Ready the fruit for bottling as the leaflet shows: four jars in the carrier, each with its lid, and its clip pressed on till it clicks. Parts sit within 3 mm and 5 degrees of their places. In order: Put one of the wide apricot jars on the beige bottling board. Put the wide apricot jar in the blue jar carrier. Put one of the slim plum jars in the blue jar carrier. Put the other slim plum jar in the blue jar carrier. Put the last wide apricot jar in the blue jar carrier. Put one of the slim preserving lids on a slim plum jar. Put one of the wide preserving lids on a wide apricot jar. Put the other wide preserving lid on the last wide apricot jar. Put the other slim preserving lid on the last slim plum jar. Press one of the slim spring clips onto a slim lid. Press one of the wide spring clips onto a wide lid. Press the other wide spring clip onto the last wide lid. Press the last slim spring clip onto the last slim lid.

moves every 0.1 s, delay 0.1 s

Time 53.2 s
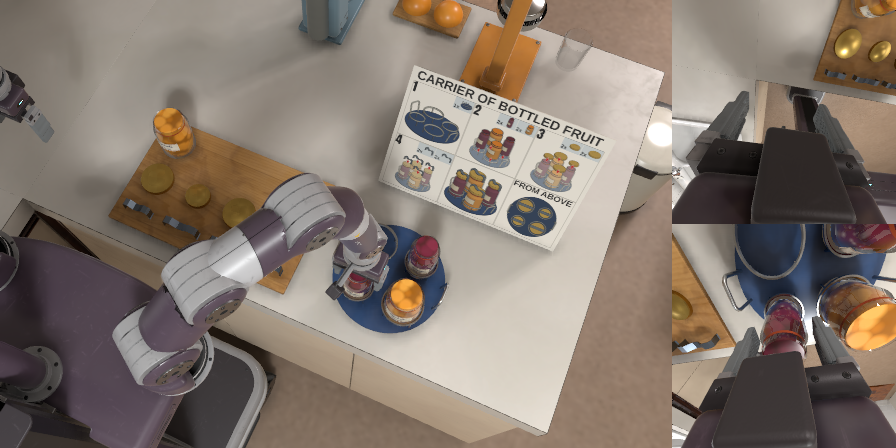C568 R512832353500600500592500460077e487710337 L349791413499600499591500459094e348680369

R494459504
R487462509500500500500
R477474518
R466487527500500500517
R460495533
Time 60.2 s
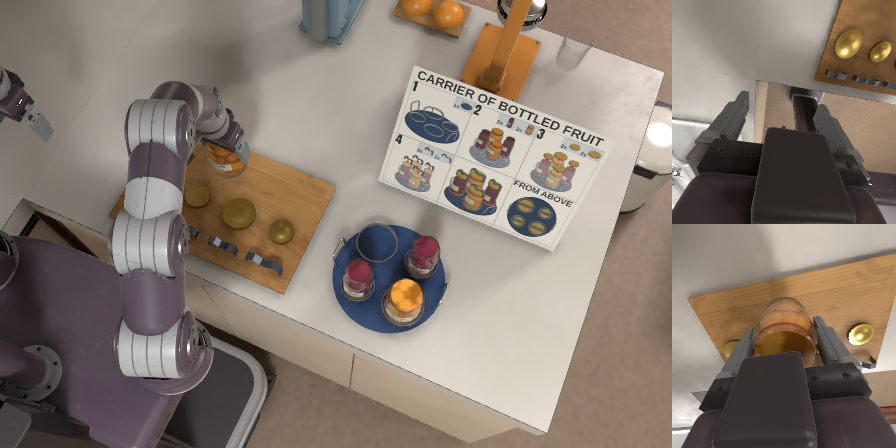C568 R445827420504599512592501460080e441715369 L348791413500600499591500459094e348680368

R547491473
R547492473
R547491473
R547491472
R547491473
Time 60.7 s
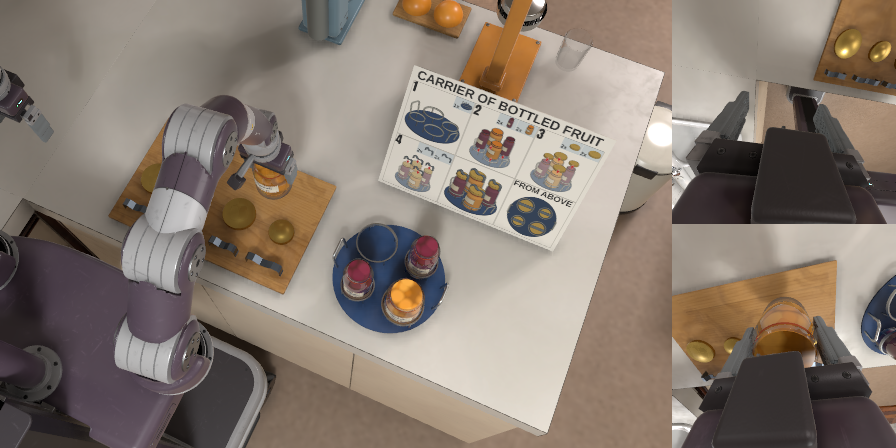C568 R472824406504599512592501460080e457709361 L349791413500600499591500459094e348680368

R546492473
R547491474
R547491474
R547491474
R547492473
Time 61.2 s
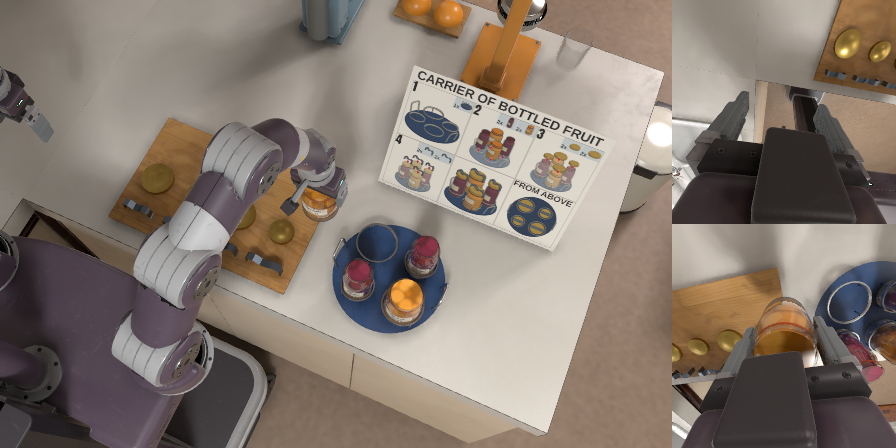C568 R497821392504599511592501460080e472707351 L349791413500600499591500459094e348680368

R547495473500499500500
R545499474
R537509478
R528517484
R516517491
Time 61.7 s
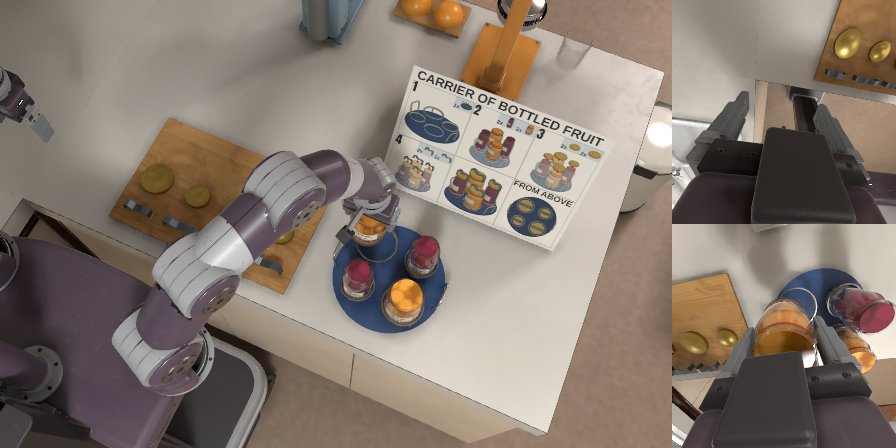C568 R521824379503599511592501461080e486714344 L349791413500600499591500459094e348680368

R505511496
R499504499
R499499500
hold
hold
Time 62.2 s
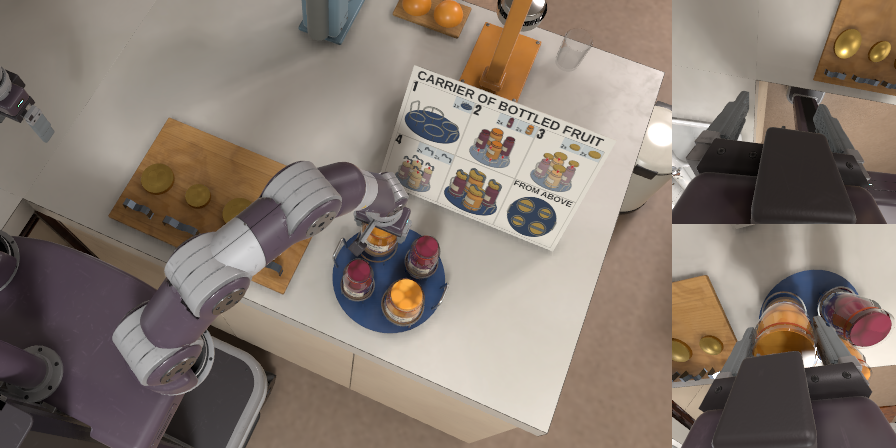C568 R524829378504599511592501461080e488717344 L349791413500600499591500459094e348680368

hold
hold
R498496500
R497496500
hold
hold
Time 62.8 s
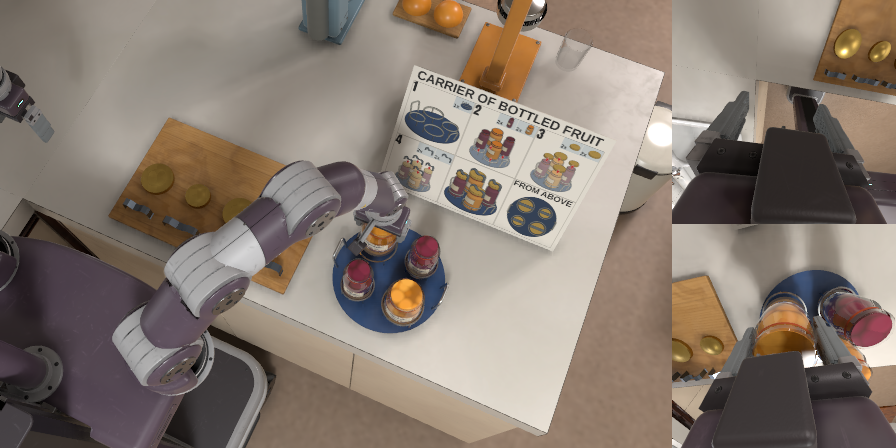C568 R523829378504599511592501461080e487717344 L349791413499600499591500459094e348680368

hold
R498501499500501500500
R498505499
R498512499500501500500e506509506 Le500501501
R498517499
R498518499500501499500
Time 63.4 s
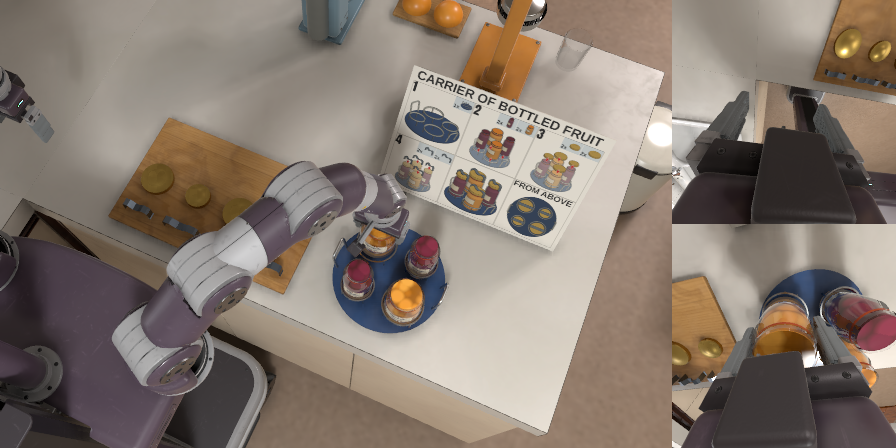C568 R523834378504599511591501459080e489721346 L349791413500600499591500459094e348680368

R499514499
R499509498
R498506498500500500514
R498502499
hold
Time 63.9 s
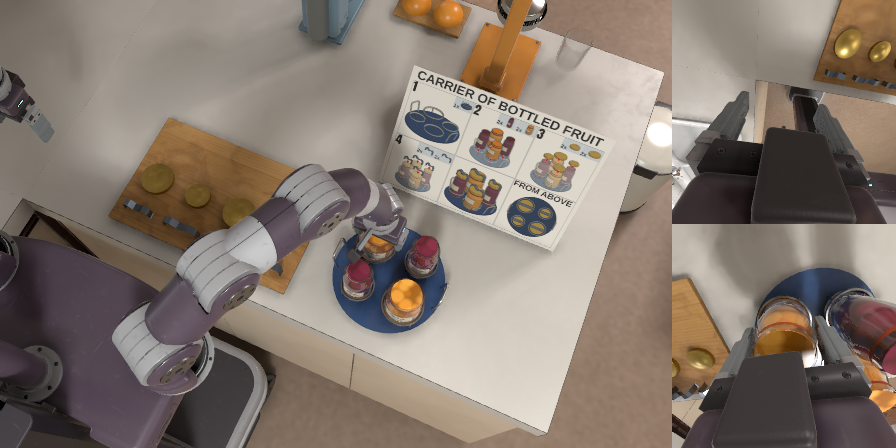C568 R523841378505599511591500459094e491726347 L349791413500600499591500459094e348680368

hold
hold
hold
hold
hold
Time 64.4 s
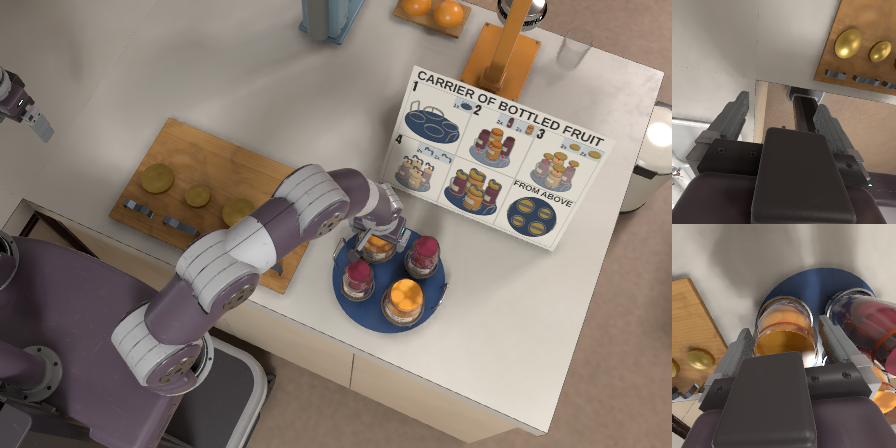C568 R523841378505599511591500459094e491726348 L349791413500600499591500459094e348680368

hold
R499493499
R499485499
R500473500
R499463500
R494460501
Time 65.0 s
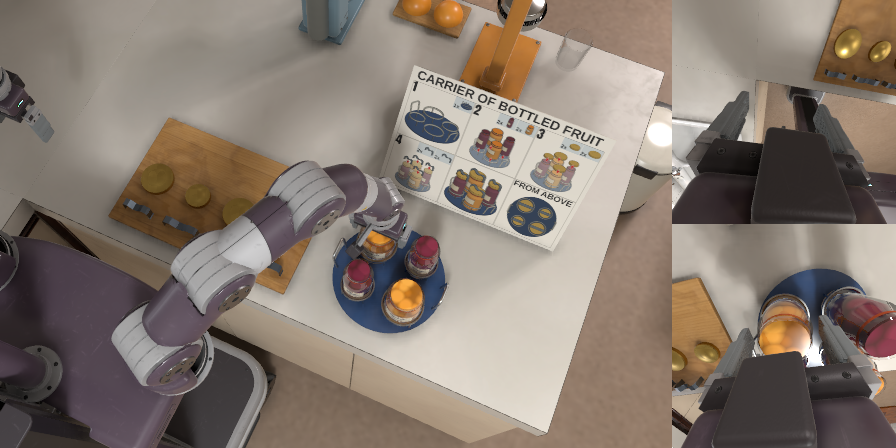C568 R523830378505599511591500459094e488717345 L349791413499600499591500459094e348680368

R487463503
R474477507
R462491510500500501478
R454500513499500501500
R449505514
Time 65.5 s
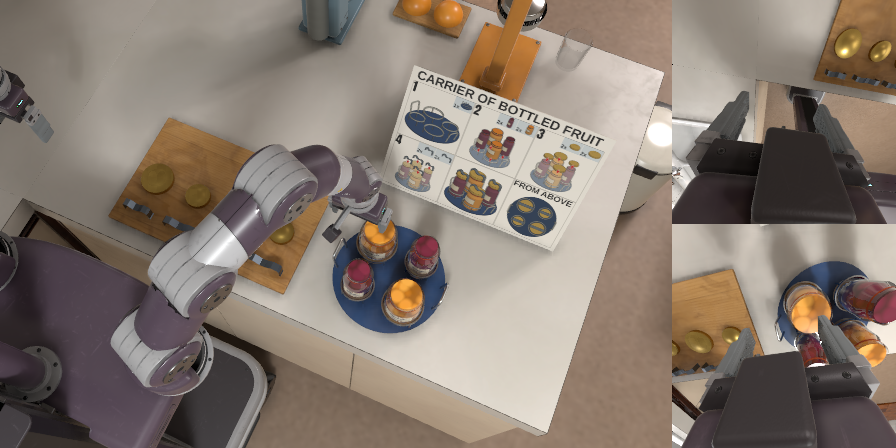C568 R507821382505599511591500459072e477707347 L349791413499600499591500459094e348680369

R448508515499500501500
R448509514499500501500
R449510514499500501500
R449511513498500501500
R449512514
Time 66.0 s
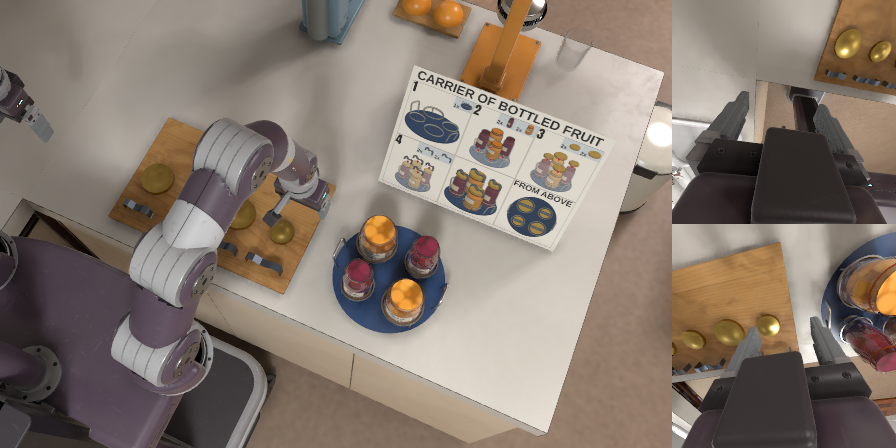C568 R479826390504600508591499458072e462707357 L349791413499600499591500459094e348680368

R449513514499499501500
R449514514499499502500
R449514514499500502500
R449514514499500501500
R449514514499500501500
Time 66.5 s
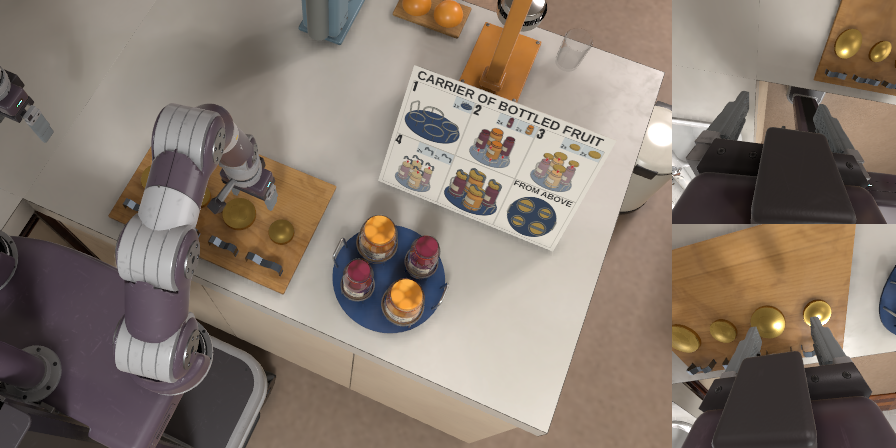C568 R451834398503600505591499459072e444714367 L348791413499600499591500459094e348680368

R449513514
R451513514500500501500
R455512512
R461511510
R472508507
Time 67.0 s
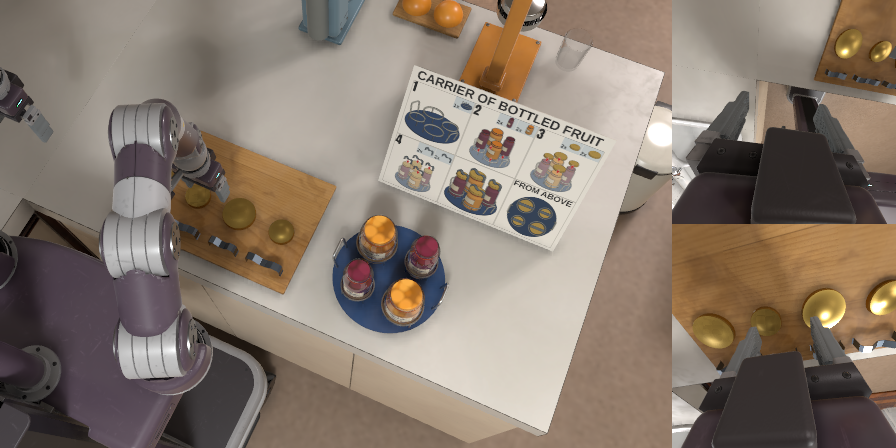C568 R426841405503600504591499458072e427722372 L348791413500600499591500459094e348680368

R483504504
R492501502
hold
hold
hold
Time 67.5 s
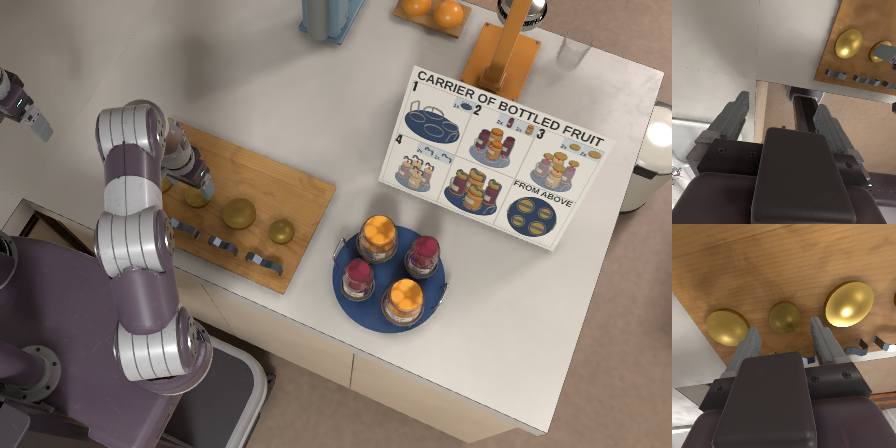C568 R421842407502600504591499459072e424724372 L348791413500600499591500459094e348680368

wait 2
R501500498
R502500498
hold
R501499499
hold
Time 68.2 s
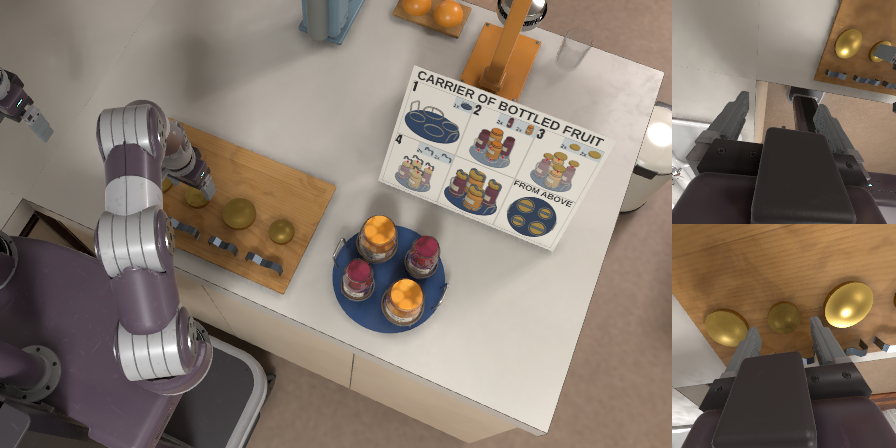C568 R421843407502600504591500459072e424724372 L348791413500600499591500459094e348680368

hold
R501505499
R501512499500499501500
R501519499
R501522499
R500518499500500500500
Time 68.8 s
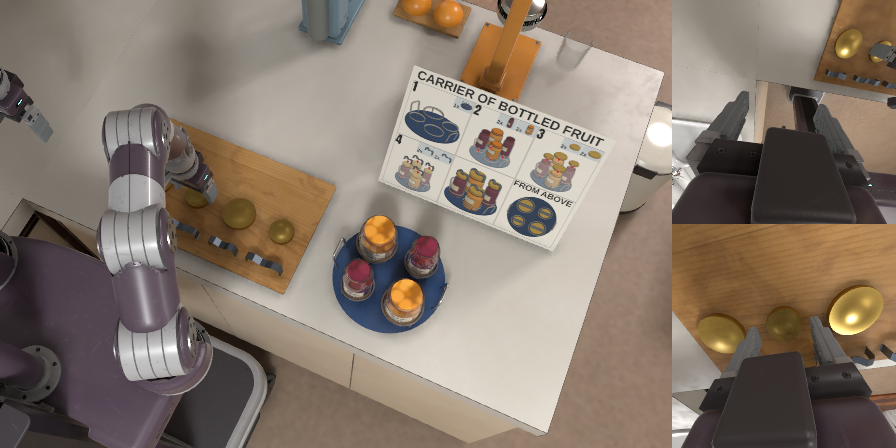C568 R422851407501600504591500459072e425731374 L348791413500600499591500459094e348680368

R500512498
R500505498
hold
hold
R501499499500500500460
R501500499500500500460
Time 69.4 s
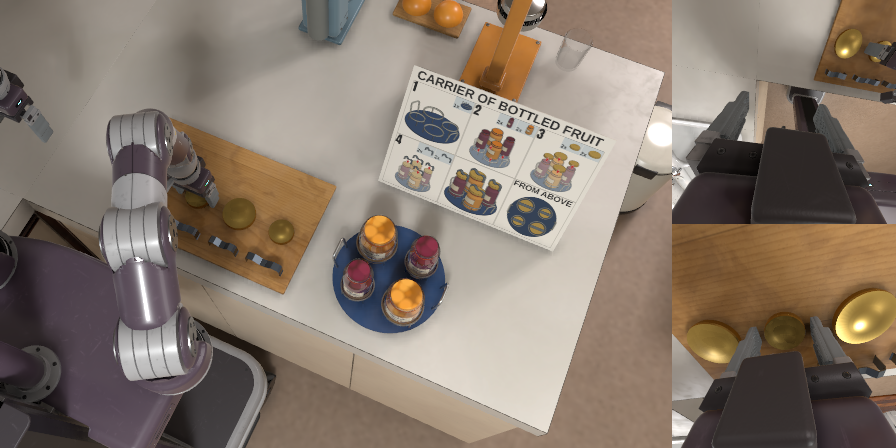C568 R421854407502600503591500460072e424734375 L348791413500600499591500459094e348680368

R500500499500500500460
R500499499500500500490
R500499499500500500490
R501499499500500500490
hold
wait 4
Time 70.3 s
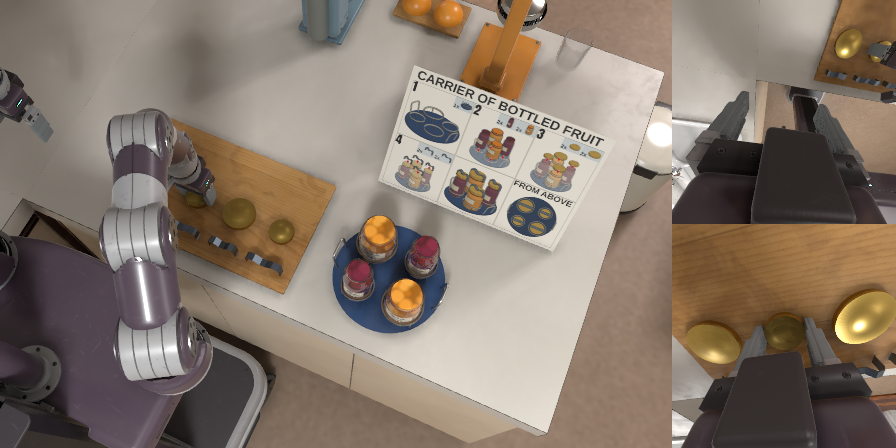C568 R422854407502600503591500460056e424734375 L348791413500600499591500459094e348680368

R500494498
R502486498
R509477496
R519471492
R532474487
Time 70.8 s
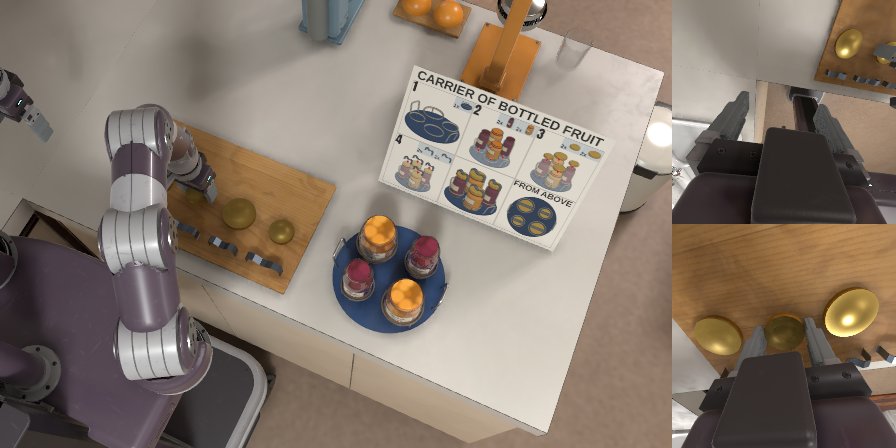C568 R425845406501600504591500460056e427725373 L348791413500600499591500459094e348680368

R544480484
R549484483500500500500
R550485482
R550486482
R549486482
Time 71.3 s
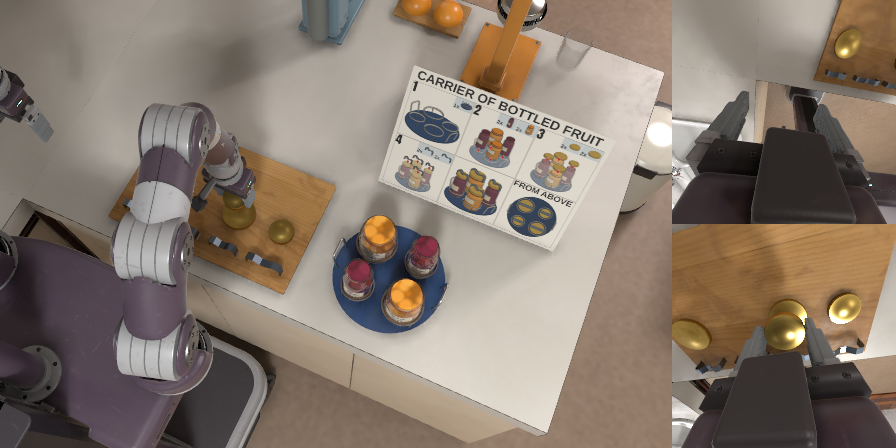C568 R451836397501600504592501460056e446715367 L349791413500600499591500459094e348680368

R549486482
R550486482
R550486482
R550486482
R550486482
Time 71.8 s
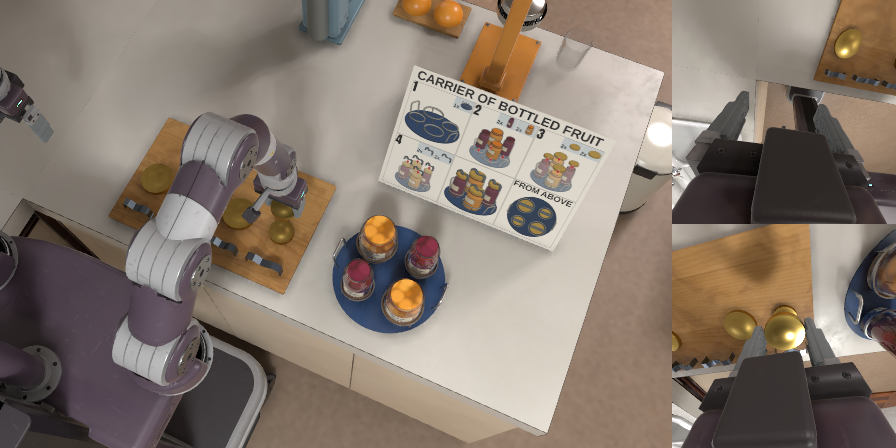C568 R479828389501600504592501460056e463709358 L349791413500600499591500459094e348680368

R550487482
R550487482
R550486483
R550486483
R550486482
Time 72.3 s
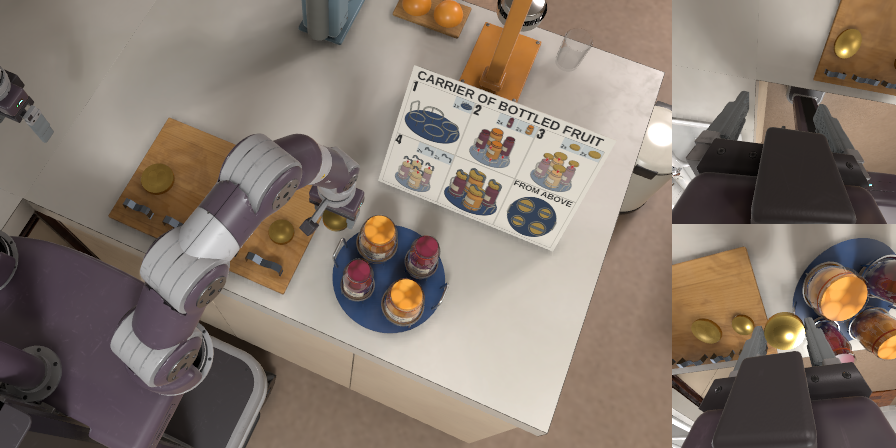C568 R506821380501600504591501460056e477708348 L349791413500600499591500459094e348680368

R550486482
R549486482
R549486483500500500500
R549486483
R545488484
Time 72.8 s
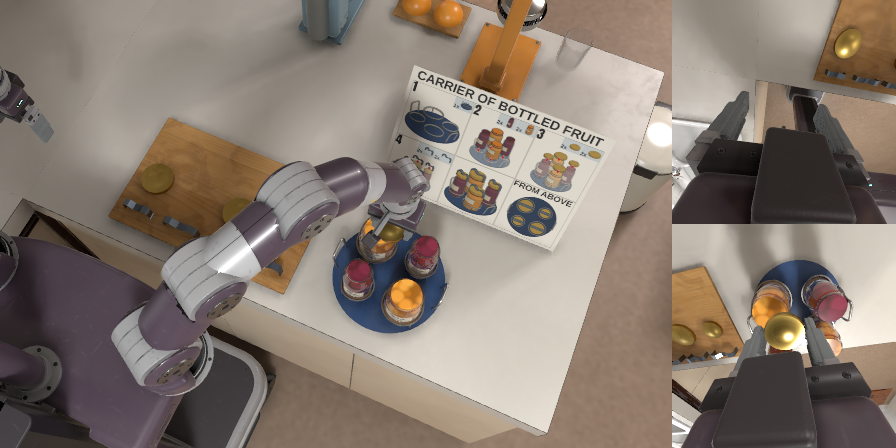C568 R533814371500600504591501460056e489711339 L349791413500600499591500459094e348680368

R539489486
R527492490
R515495494
R506497497
R501498499
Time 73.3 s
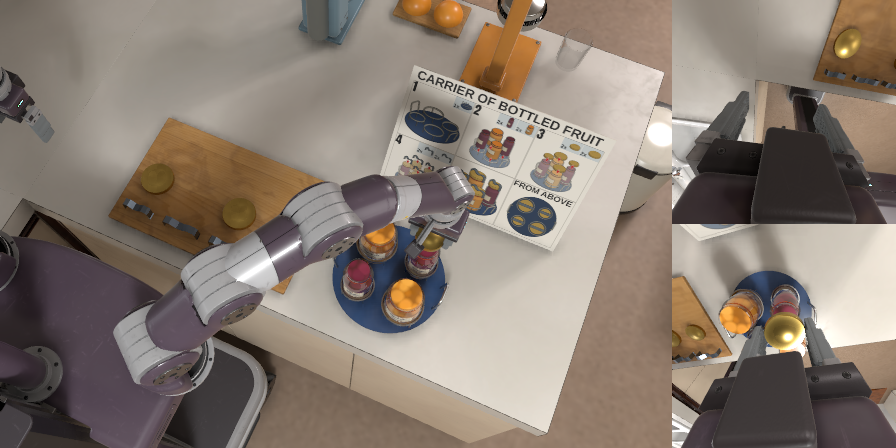C568 R547810367501600504591501460056e495715336 L349791413500600499591500459094e348680368

hold
hold
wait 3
R498499500
hold
hold
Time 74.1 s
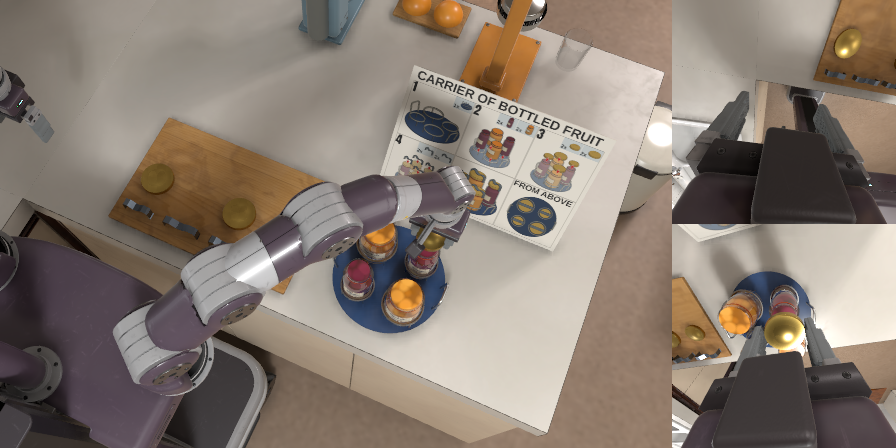C568 R547810367501600504591500460056e495715336 L349791413499600499591500459094e348680368

hold
R498504499
R498510498
R498518498
R499522499
R499520499
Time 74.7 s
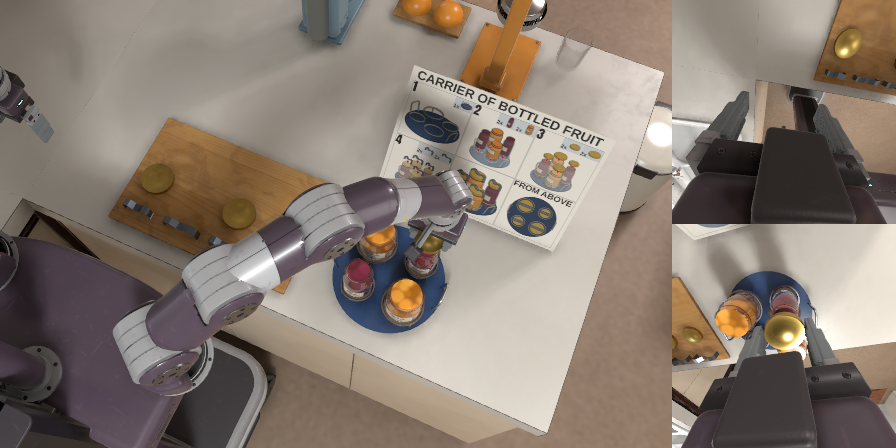C568 R546816367501600503591501460056e497720337 L349791413500600499591500459094e348680368

R499514499
R499510499
R499507499500500499515
R498504499
hold
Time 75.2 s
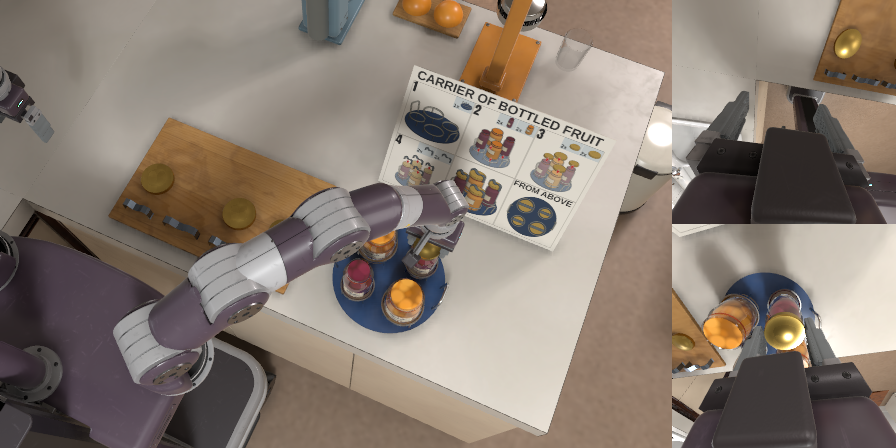C568 R546824366502600503591500460071e498723338 L349791413500600499591500459094e348680368

hold
hold
hold
R499493499
R498486500
R492478502
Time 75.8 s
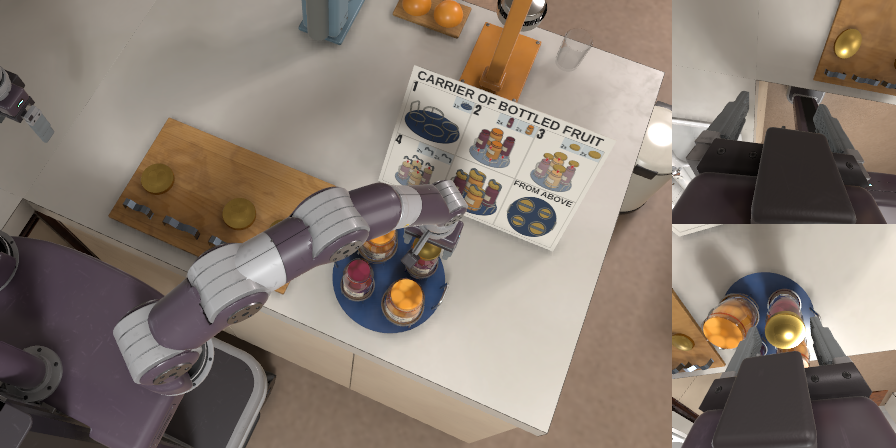C568 R546821367502600503591500460071e497721337 L349791413499600499591500459094e348680368

R483475504
R470484508
R458495512500500501518
R451503514
R449507515499500501500
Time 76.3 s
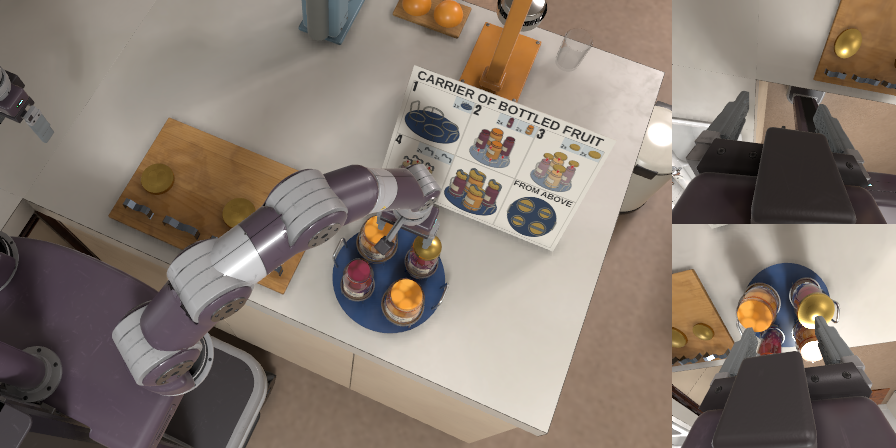C568 R529816372502600504591500460089e487710340 L349791413499600499591500459094e348680368

R449508514
R449508514
R448509514
R448510514499500501500
R449512514
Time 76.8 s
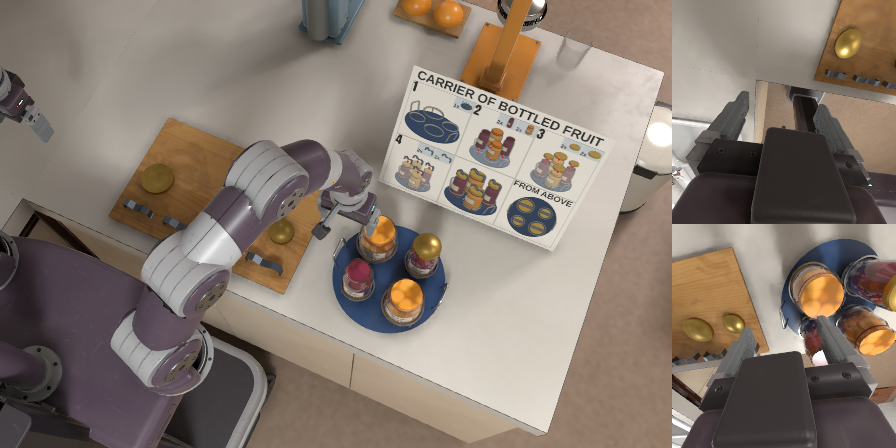C568 R501821380501600502591499459089e474707349 L349791413499600499591500459094e348680368

R450513514
R450515514499500501500
R450517514
R451519514
R452520513
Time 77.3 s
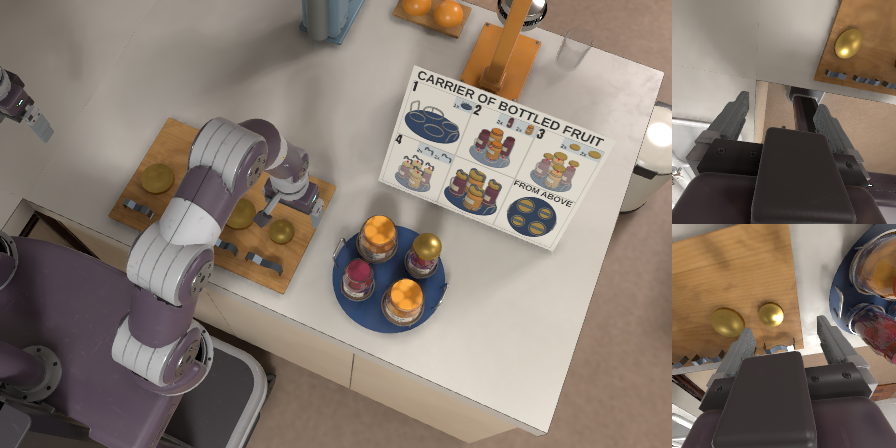C568 R473830388501600500591499459089e460710359 L349791413499600499591500459094e348680368

R452520513500500501500
R453520513
R457518512
R463516511
R473512507
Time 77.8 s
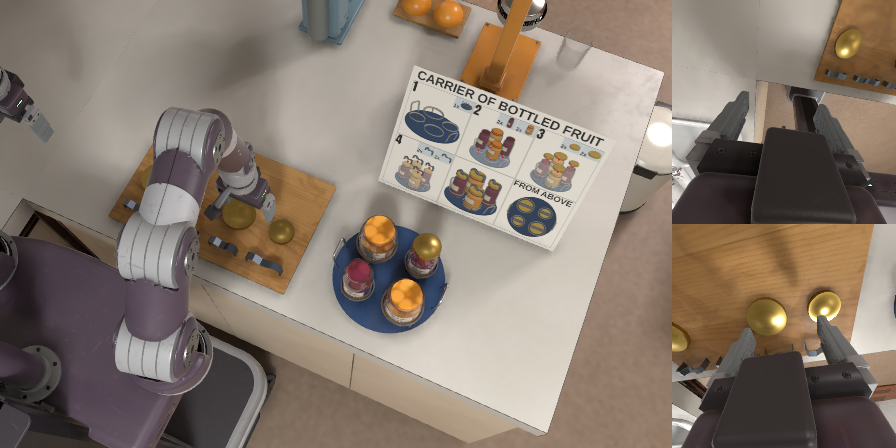C568 R449841394501600500591499459089e445719368 L348791413500600499591500459094e348680368

R483507504
hold
R499500500
R500500499
hold
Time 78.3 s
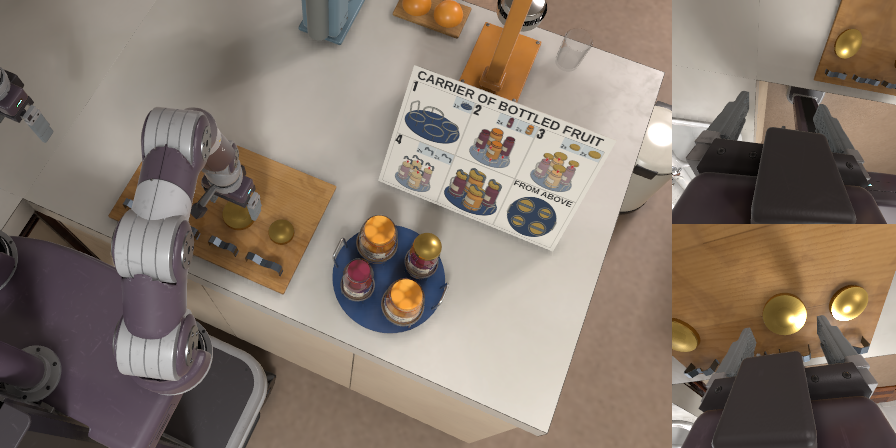C568 R445843396500600500591500459089e442721369 L348791413500600499591500459094e348680368

hold
hold
R501499499
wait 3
R501505499
R502512500
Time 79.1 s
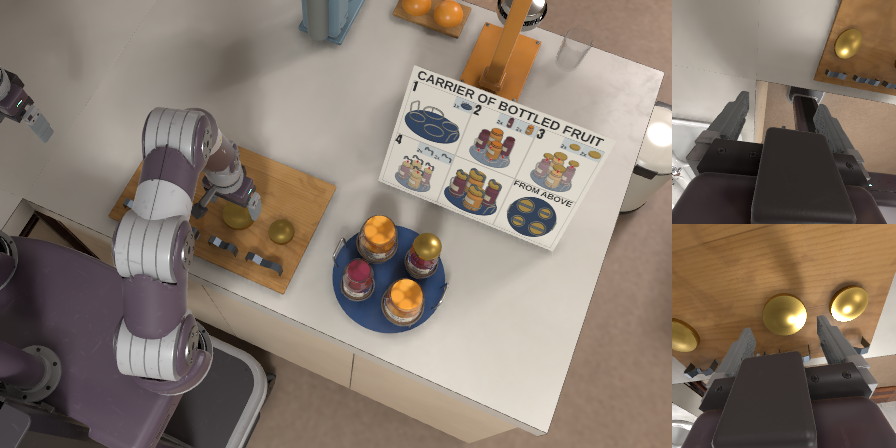C568 R445843396500600500591500459089e442722370 L348791413500600499591500459094e348680368

R502519500
R501523499
R501519499
R500512499
R500505499
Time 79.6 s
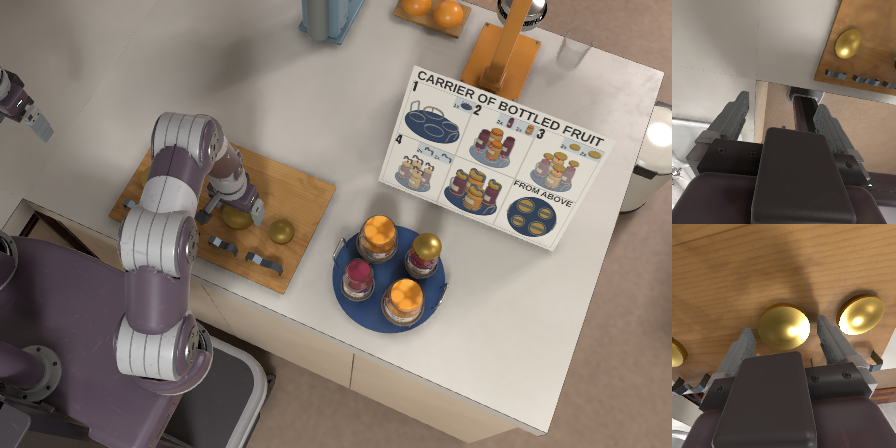C568 R446853396500600500591500459089e443731373 L348791413500600499591500459094e348680368

hold
hold
R500499499500500500460
R500499499500500500460
R500499499500500500460
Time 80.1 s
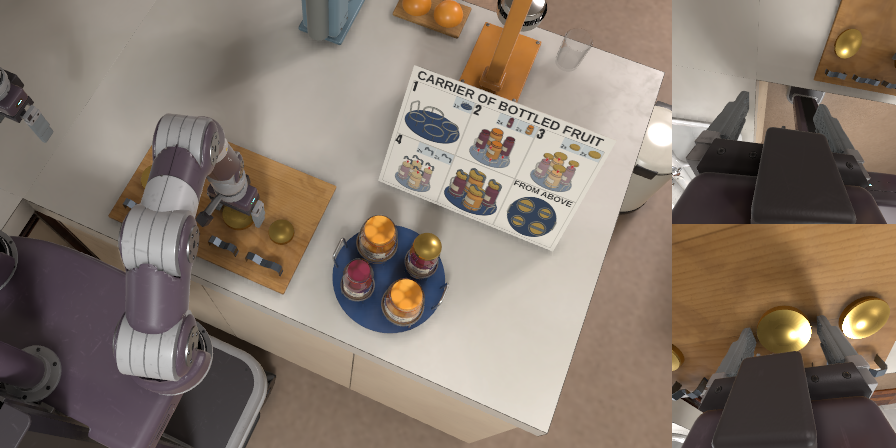C568 R446854396500600500591500459075e443731373 L348791413500600499591500459094e348680368

R500499499500500500490
R500499499500500500490
R501499499500500500490
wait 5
R500493499
R501485498
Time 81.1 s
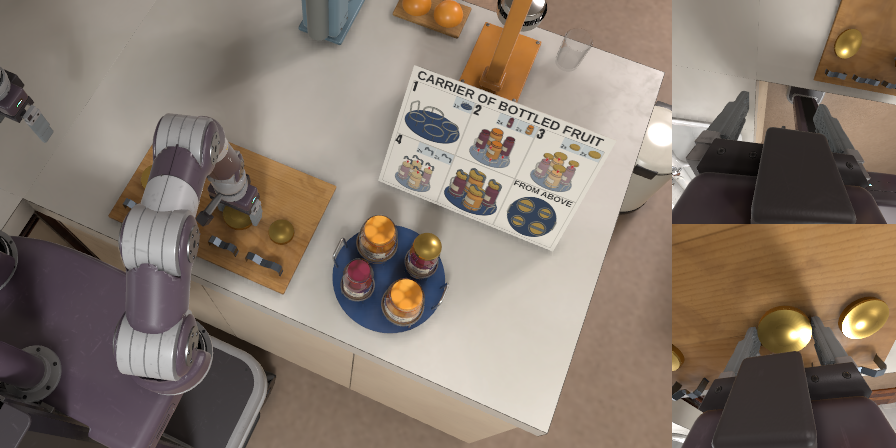C568 R446853396500600500591500459075e443730373 L348791413500600499591500459094e348680368

R504473496
R509464493
R518459488
R527460482
R535467477
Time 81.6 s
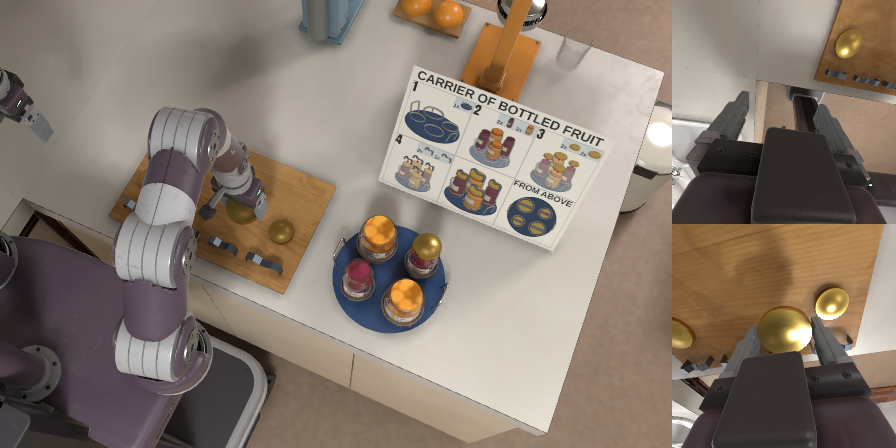C568 R453834392500600501591500459075e448713364 L348791413500600499591500459094e348680368

R541475474
R544479473
R545481472
R545482471
R545482471
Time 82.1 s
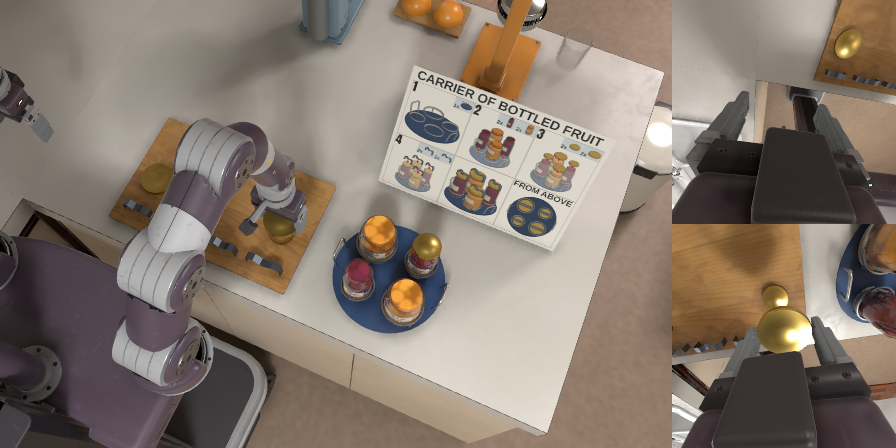C568 R477823378500600500591501459075e462703351 L349791413500600499591500459094e348680369

R545484471
R545487471
R546489471
R547491471
R547495470
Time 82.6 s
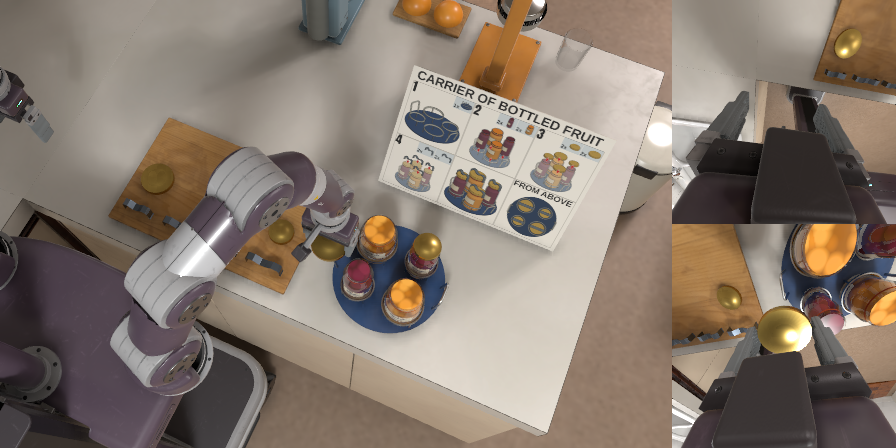C568 R503816363500600500591500459075e475700338 L349791413500600499591500459094e348680369

R547497470
R547499470500500500500
R546500471
R542500473
R537499476
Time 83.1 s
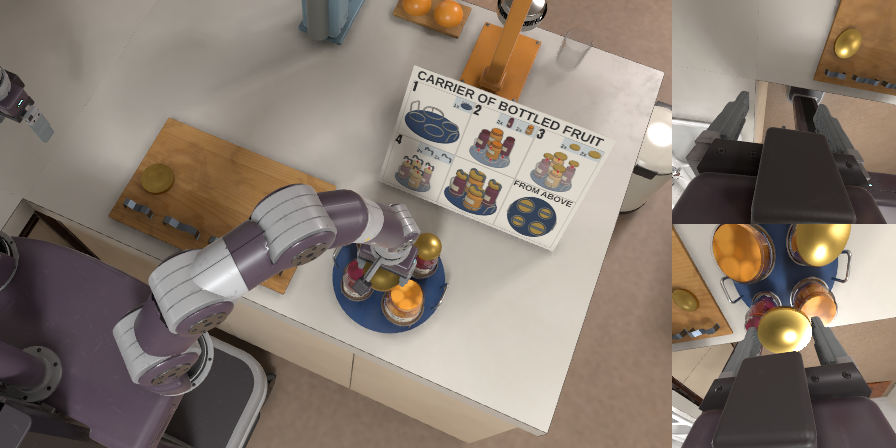C568 R528816348499600500591501459075e489705328 L349791413500600499591500459094e348680368

R526499483
R516499489
R507499494
R501499498
hold
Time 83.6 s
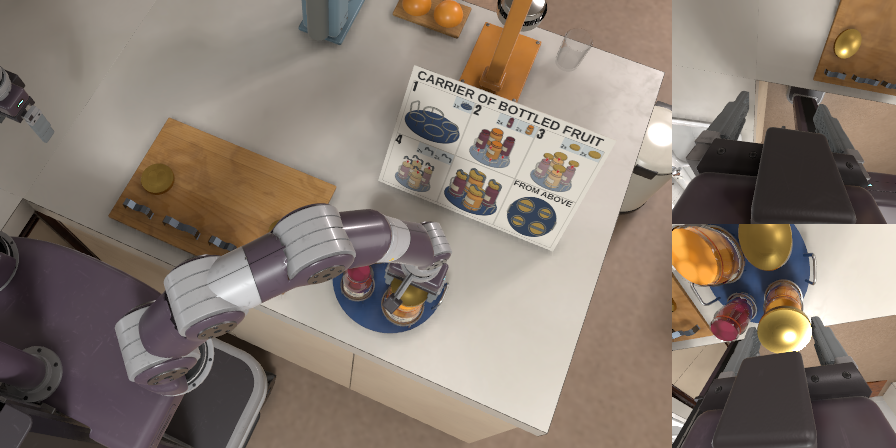C568 R536816343500600500591500459075e493707325 L349791413500600499591500459094e348680369

hold
hold
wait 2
R498499500
hold
hold
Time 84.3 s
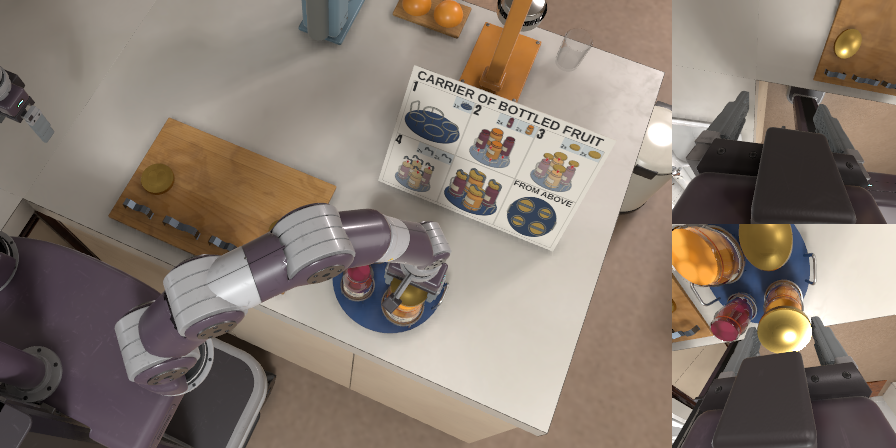C568 R536816343500600500591500459075e493707325 L349791413499600499591500459094e348680369

hold
R499504499
R498510498
R498517498
R498522499
R499520499
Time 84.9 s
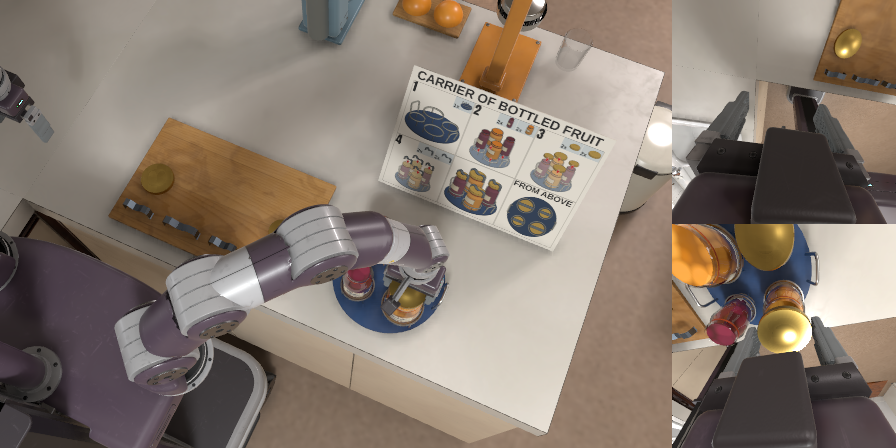C568 R536822343499600500591500459075e495712326 L349791413500600499591500459094e348680369

R499514499
R498510499
R499507499500500499515
R499504499
hold
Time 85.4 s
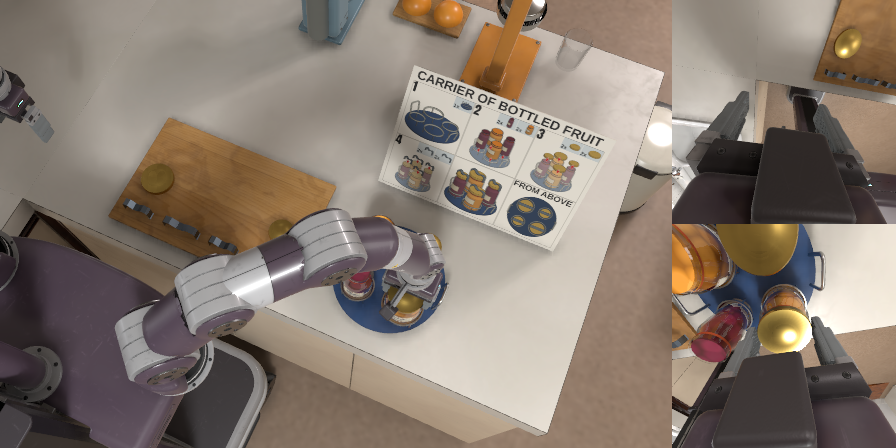C568 R536829342500600500591500459090e497716327 L349791413500600499591500459094e348680368

hold
hold
hold
R498493500
R498485500
R497474500
